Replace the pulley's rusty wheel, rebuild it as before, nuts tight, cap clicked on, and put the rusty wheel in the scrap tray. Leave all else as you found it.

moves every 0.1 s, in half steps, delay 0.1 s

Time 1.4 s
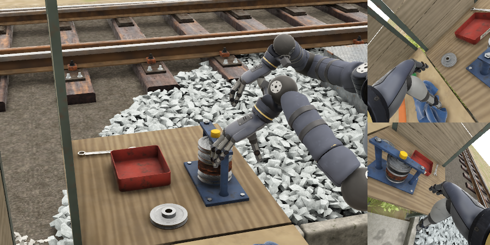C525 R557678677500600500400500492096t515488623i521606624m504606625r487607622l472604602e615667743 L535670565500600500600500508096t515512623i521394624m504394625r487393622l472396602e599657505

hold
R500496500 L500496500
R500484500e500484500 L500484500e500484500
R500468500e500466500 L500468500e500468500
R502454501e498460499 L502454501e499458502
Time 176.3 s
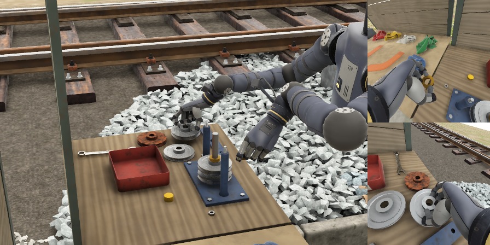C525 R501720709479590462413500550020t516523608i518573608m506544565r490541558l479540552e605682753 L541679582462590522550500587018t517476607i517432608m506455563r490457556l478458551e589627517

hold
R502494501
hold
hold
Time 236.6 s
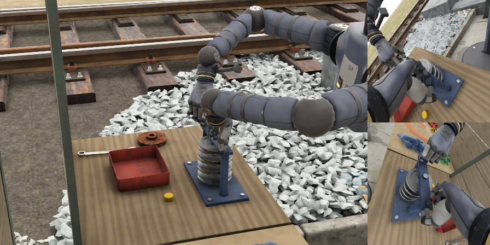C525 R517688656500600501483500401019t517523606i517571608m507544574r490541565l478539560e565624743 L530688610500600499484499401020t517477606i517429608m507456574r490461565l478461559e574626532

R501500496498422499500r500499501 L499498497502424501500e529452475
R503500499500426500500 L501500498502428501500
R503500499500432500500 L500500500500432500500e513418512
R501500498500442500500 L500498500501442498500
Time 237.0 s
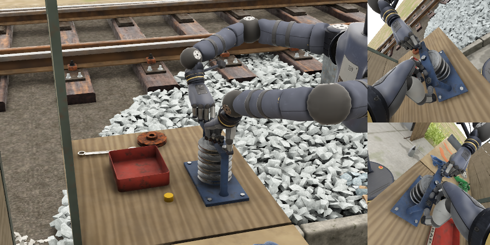C525 R518688655500600500539500408019t517523606i517571608m507544574r490540566l478539560e559631735 L530689610499600500539500408020t517477606i517429608m507456574r490460566l478461560e581615526

R500500500500450500500 L500498500501450498500e504440523
R500500500500454500500 L502500501500452500500e501480509
R503500499502450501500 L503500499500450500500e499522491
R503500499502438501500 L501500498500436500500e493548484
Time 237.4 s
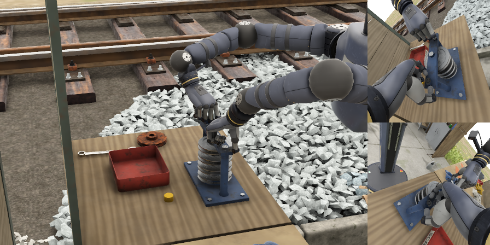C525 R518688655500600499571499430019t517523606i517571608m507544574r490540566l479539560e554633724 L530688610500600500570500429020t517477606i517429608m507456574r490460566l478461560e581603530

R501500498502424501500 L500500496500422500500
R500500500500414500500 L497498497500412500500
R502502501500406500500e486488423 L499498502500406500500
R503502503502402501500e490476429 L501500503499402502500e451500569
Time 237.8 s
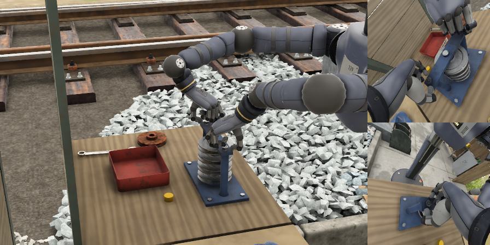C525 R518688655500600499598500482019t517523606i517571608m507544574r490540566l479539560e550633710 L530688609501600500598499481020t517477606i517429608m507456574r490460566l478461560e578611530

R503498503502402501500 L504500501500400500500
R502498501500402500500e497478458 L504500501498400499500e451502584
R502500501500402500500 L504502501498402499500
R502500501502432501500e502476486 L504500501498430499500
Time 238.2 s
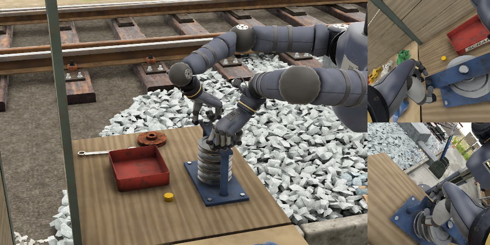C525 R519688655500600499584500553019t517523606i517571608m507544574r490540566l479539560e548629698 L530688609499600501585500553020t517477606i517429608m507456574r490460566l478461560e568612545

R500500500502472501500 L504500501499470497500
hold
R501500498
hold
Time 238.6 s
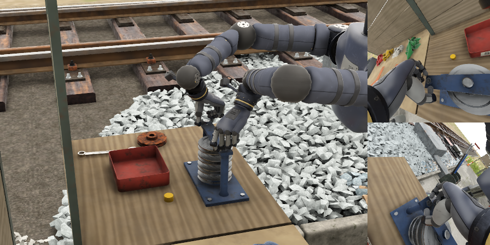C525 R519688655500600500571500571019t517523606i517571608m507544574r490540566l479539560e548626695 L531688609500600500571500570020t517477606i517429608m507456574r490460566l478461560e564614552

hold
hold
L500500500
R500500500
hold
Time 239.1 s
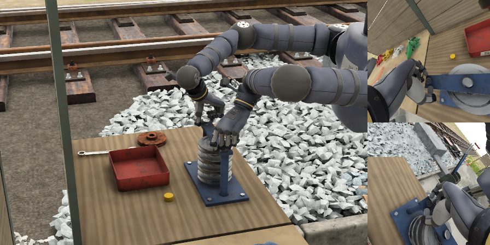C525 R519688656500600500571500570019t517523606i517571608m507544574r490540566l479539560e548626696 L531688609500600500571500570020t517477606i517429608m507456574r490460566l478461560e564614552

hold
R502500501t500505500i500495500 L500500500t501495500i501506500
hold
Ri500495500
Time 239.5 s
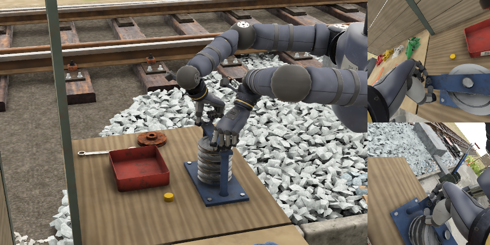C525 R519688656500600500571500570014t517526606i517567608m507544574r490540566l479539560e548626696 L531688609500600500571500570014t517474607i518433608m507456574r490460566l478461560e564614552

R500500500t500502500i501495500 Lt500498500i500505500
Ri501495500 Li501505500
Rt500502500i500495500 Lt500498500i501505500
Rt500503500i500495500 Lt500497500i501506500
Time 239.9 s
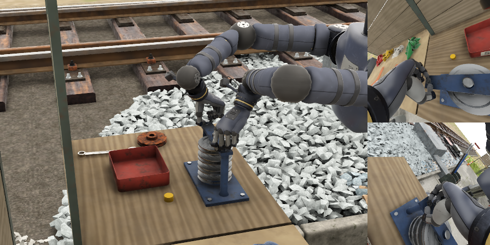C525 R519688656500600500571500570009t517529607i518562608m507544574r490540566l479539560e548626696 L531688609500600500571500570009t517472607i518438608m507456574r490460566l478461560e564614552

R500500500500502500500t500504500i500495500 L500500500500502500500t500496500i500503500
R500500500500510500500t500499500i500499500 L500500500500510500500t500496500i499500499
R500500500500524500500t501503498i501496497m500500499r500500499l500500499 L500500500500524500500t500498499i500504498e508490486
R501500498498558499500t501508496i502492495m500500497r500500497l501500497 L498500499500558500500t501494496i502508495m500500498r500500497l501500498
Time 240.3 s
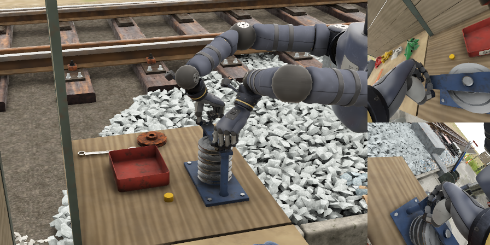C525 R519688656500600500577500564007t517530607i518560608m507544574r490540566l478539560e548626696 L531688609500600500577500564006t518469607i518440608m507456574r490460566l478461560e565613551

R499500497499590502500t501512494i502489493 L496500499500590500500t501490494i503513493m500500497e537488429
R498500499500604500500t501510495i502489494m500500497r500500497l501501497 L498500499502604501500m500500497r500500497l501500497
R498500499498608499500t501511495i503487494m500500497r500500497l501500497e506512561 L497500501502606501500m500500497r500500497l501500497e553498416
R497500501500604500500m500500497l501500498 L497500501500604500500m500500497r500500497
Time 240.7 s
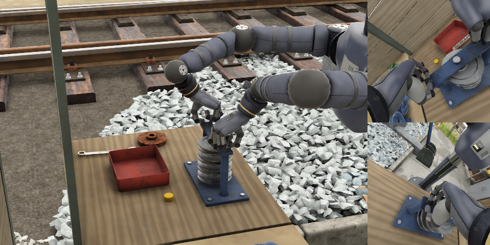C525 R519688655500600500600500506005t518532606i518560608m507544571r490540562l479540556e549630701 L530688609501600500600499506005t517468606i521441608m507456571r490460563l479461557e572612539

R497500501500600500500i501487493m500500497r500500497l500500498e517502582 L499500502500600500500m500500497r500500497l500500498e544486451
R499500504498584499500 L499500502502584501500m500500497r500500497l500500498e529476477
R499500502497566501500m500500497r500501497l500500498 L499500502502564501500
R498500499499554502500 L499500502502554501500m500500497r500499497l500499498
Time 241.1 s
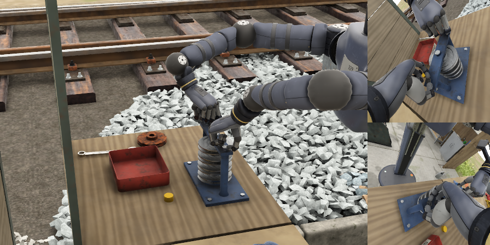C525 R518688655500600500581500441005t518532607i518559609m507544568r490540559l479540554e552630717 L530688609500600500581499441004t517468607i521441608m507456567r491460559l479461554e581608528

R497500501500552500500m500500497l500501498 L497498501500552500500
R499500502500554500500e521492549 L497498501499554502500m500500497l500499498e498538488
R499500502500556500500m500501498r500501499 L499500502499556502500t502491494m500499498r499499499l500499499e499574476
R499500502500556500500 L499500502500558500500e493584484
